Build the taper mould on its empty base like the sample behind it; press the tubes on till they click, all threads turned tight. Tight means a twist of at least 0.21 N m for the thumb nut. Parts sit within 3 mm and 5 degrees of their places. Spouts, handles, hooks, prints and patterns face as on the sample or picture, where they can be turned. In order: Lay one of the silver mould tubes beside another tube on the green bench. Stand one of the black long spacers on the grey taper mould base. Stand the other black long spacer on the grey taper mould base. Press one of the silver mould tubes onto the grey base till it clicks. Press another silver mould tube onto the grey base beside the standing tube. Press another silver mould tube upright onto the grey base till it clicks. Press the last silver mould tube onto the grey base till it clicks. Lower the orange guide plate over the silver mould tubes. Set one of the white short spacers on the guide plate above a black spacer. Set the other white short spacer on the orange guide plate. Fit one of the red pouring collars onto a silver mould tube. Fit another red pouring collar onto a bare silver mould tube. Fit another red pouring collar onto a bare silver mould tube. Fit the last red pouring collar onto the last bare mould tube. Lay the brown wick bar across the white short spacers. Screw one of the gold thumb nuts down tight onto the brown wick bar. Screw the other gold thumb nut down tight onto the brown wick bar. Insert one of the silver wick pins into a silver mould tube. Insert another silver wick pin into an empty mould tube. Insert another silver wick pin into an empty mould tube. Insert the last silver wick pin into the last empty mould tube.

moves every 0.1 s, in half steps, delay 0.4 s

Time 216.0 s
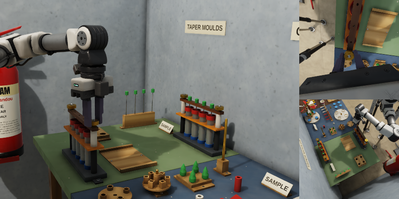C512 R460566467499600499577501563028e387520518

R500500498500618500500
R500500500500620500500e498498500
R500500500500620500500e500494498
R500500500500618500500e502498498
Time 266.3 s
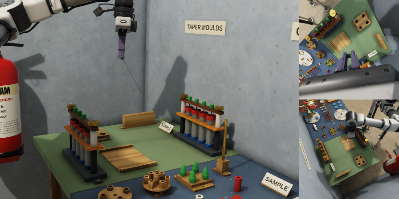C512 R474526524493600498484501599012e393493511

R480494453492464515500e498494498
R480494453492464515500e498500500
R480496451490464515500
R482496451488462515500
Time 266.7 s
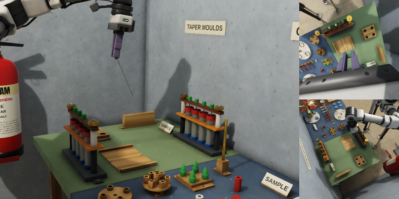C512 R469525515484598492458501591012e392489509

R482496451488462513500
R482496451489464511500
R482496451487464510500
R482498449487462510500e476502501
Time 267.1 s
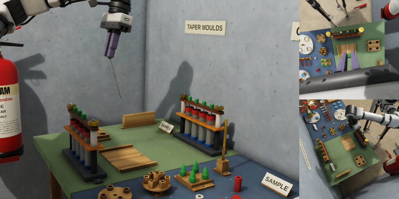C512 R465524505477595481436500577012e391488508

R484500450487462508500e471516508
R484502450487462506500e468528514
R484504452487462504500e461522507
R486506450490462503500e457524507
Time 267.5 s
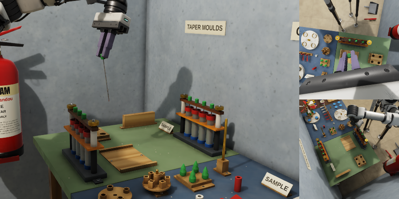C512 R462523495476591467418500558012e386486507

R486508452492460503500e455528507
R488514454492460503500e451524502
R491524463494462501500e451526502
R494530471496466500500e457534505
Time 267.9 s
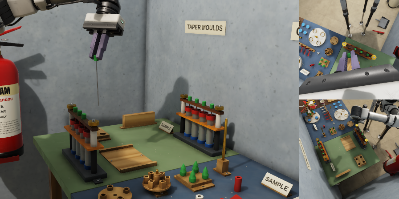C512 R459523484483587454406500534012e379491509

R498522486498478500500e473526505
R499510496500490500500e490514503
Re498504502
R500500500
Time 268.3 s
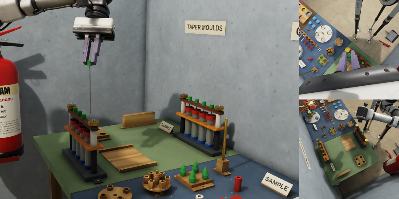C512 R457527476496585447400500507012e370497510

hold
R500506500
R500510498
R498512498
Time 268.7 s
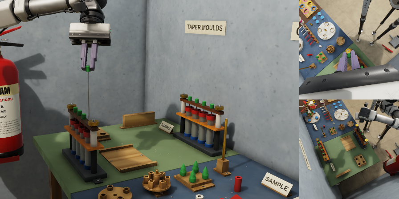C512 R456529474500584446400500500012e368498510

R500512500
R500512502
R500512500
R500512500
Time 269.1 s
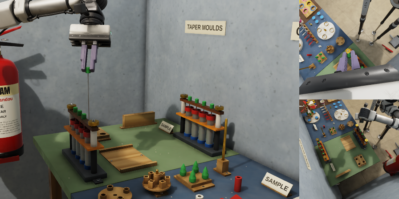C512 R456530474500584446400500500012e368499510

R500508500
R500504500
hold
hold
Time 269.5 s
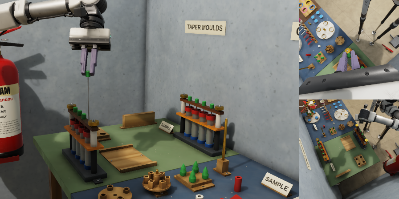C512 R456533474500585447400500500012e368500510

R500504500
R500524500
R500546500
R502564500
R502572500
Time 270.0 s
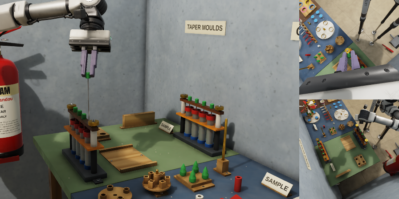C512 R456533474500585447400500500012e368500511

R500578500
R500576502
R500574502
R500568500
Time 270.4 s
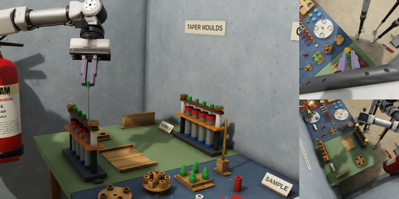C512 R456543474500584446400500500012e367505512

R500554500
R500538500
R500522500
hold
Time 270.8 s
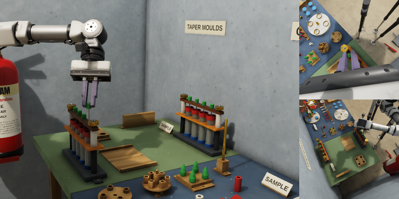C512 R456559474499584446400500500012e366512514

hold
R500502500500500500516
hold
hold
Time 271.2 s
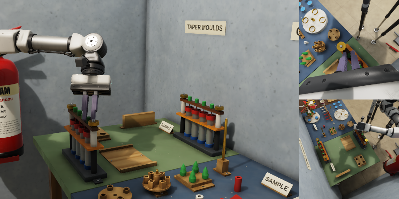C512 R456566474500584446400500500012e366514514

hold
hold
hold
R500494502
R501472508506500501500
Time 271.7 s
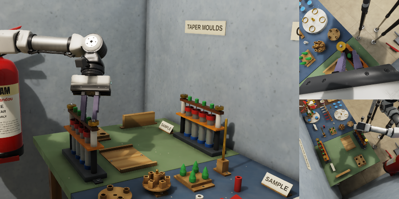C512 R456566474500584446400500500028e366514514

R504444517514500500540
R513416524524500499540e514432486
R521402525534500500540e526424483
R530402522538500501540e540440489
R532412518536500500540e546448490
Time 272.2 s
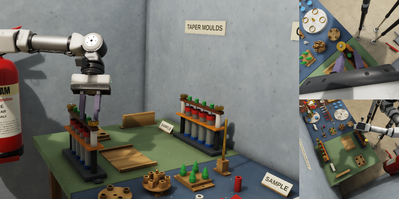C512 R456562475499586449400500500028e367510513

R530428516528500499538e543466495
R525446511522500499500e538482499
R513472506e524498503
R506492501504500500500
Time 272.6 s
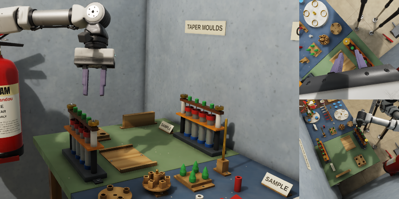C512 R461543480499595470400500500050e373497511

R500500500
hold
hold
hold
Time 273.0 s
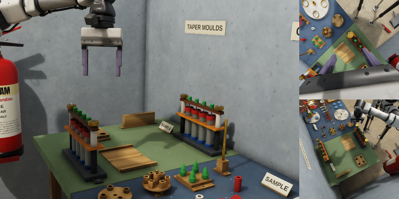C512 R465534482500598483400500500081e379494511

hold
hold
hold
hold
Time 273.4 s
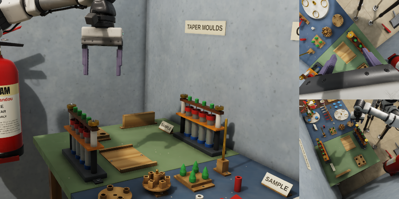C512 R465534482500598483400500500081e379494510

hold
hold
hold
hold
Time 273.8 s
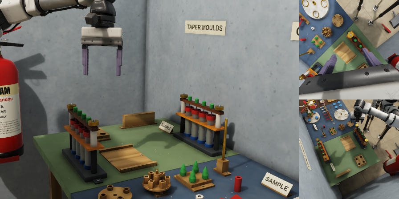C512 R465534482500598482400500500081e379494511

done
